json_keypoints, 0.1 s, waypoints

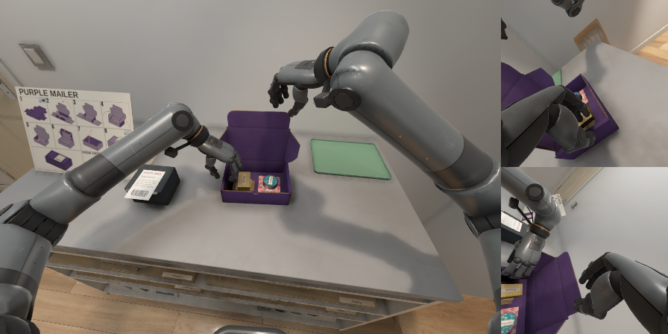R 580 -57 1154, 36 5 -93, 61 74 27, 28, tips 17 25 124, 26 69 125, 6 69 125, -15 69 121. L 532 109 940, 0 0 -100, 0 100 0, 28, tips 17 -24 123, 26 -69 124, 6 -69 125, -15 -70 121. Base. Camera 131 4 1387, 70 4 -71, 5 -100 0
{"right": {"points": [536.7, -63.0, 1265.4, 565.2, -75.0, 1147.1, 594.5, -39.8, 1160.1], "thumb": [17.0, 24.8, 123.6], "index": [25.5, 68.8, 124.6], "middle": [5.6, 68.9, 124.8], "ring": [-14.6, 69.4, 121.1]}, "left": {"points": [532.2, 109.3, 1059.8, 531.9, 133.1, 939.7, 531.9, 84.8, 939.8], "thumb": [17.0, -24.3, 123.2], "index": [25.5, -69.0, 124.4], "middle": [5.6, -69.2, 124.5], "ring": [-14.6, -69.5, 121.3]}, "base": [0.0, 0.0, 0.000]}

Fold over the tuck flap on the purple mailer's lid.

{"right": {"points": [537.7, -58.8, 1266.2, 565.5, -69.6, 1147.7, 597.2, -37.6, 1161.5], "thumb": [16.7, 24.6, 123.8], "index": [25.3, 68.5, 124.7], "middle": [5.6, 68.8, 124.8], "ring": [-15.0, 68.9, 121.1]}, "left": {"points": [531.5, 109.6, 1060.1, 531.5, 132.8, 940.0, 531.4, 85.1, 940.3], "thumb": [17.1, -24.3, 123.7], "index": [25.5, -68.9, 124.9], "middle": [5.6, -69.7, 124.5], "ring": [-15.2, -71.3, 121.3]}}
